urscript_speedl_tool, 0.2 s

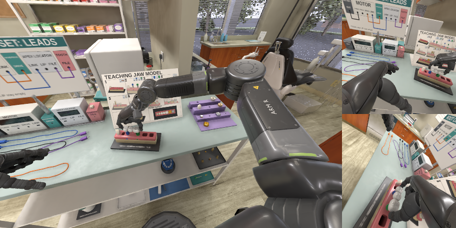R -181 410 358, 1 100 0, -100 1 6, 50, tips 15 2 124, 15 88 123, 7 45 63, -10 43 56, -22 42 51. L -370 340 145, 58 71 41, 58 0 -81, 96, tips 15 12 123, 21 -106 124, 4 -106 125, -13 -107 122, -28 -104 102. Base. Head -21 39. Camera 512, 1 66 75, 100 -2 0

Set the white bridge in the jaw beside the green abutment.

speedl(in_tool([-0.006, -0.003, 0.021, 0.02, 0.00, 0.02]), a=5) # right
rq_move(164) # right
set_thumb([0.000, 0.000, 0.000]) # right
set_index([0.000, 0.000, 0.000]) # right
set_middle([0.000, 0.000, 0.000]) # right
set_ring([0.000, 0.000, 0.000]) # right
set_little([0.000, 0.000, 0.000]) # right
speedl(in_tool([0.000, 0.000, 0.000, 0.00, 0.00, 0.00]), a=5) # left
rq_move(0) # left
set_thumb([0.000, 0.000, 0.000]) # left
set_index([0.000, 0.000, 0.000]) # left
set_middle([0.000, 0.000, 0.000]) # left
set_ring([0.000, 0.000, 0.000]) # left
set_little([0.000, 0.000, 0.000]) # left
set_base([0.000, 0.000, 0.00])
set_head([0.00, 0.00])
